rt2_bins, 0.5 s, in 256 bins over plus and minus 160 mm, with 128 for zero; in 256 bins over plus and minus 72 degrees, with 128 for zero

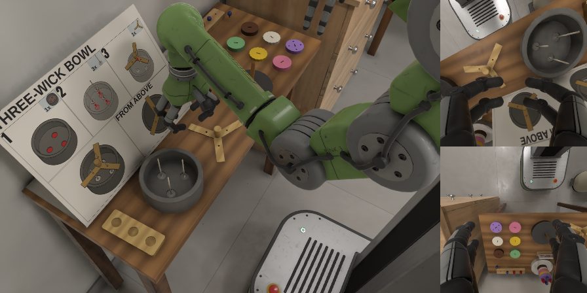R 328 -322 217, 0 0 -100, 0 100 0, 126, tips 18 -74 147, 18 74 147, -18 74 147, -18 -74 147. L 476 83 119, 0 0 -100, 45 89 0, 32, tips 18 24 131, 18 -23 131, -18 -24 131, -18 24 131. Base. Camera 146 521 793, 28 -50 -82, -86 -51 1

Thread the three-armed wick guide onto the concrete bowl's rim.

0 128 128 128 128 128 128 0 128 128 128 128 128 128 128 128 128 128 128 128 112 74 116 127 128 94 192 128 128 128 128 128 128 128 128 128 128 128 128 128 128 128
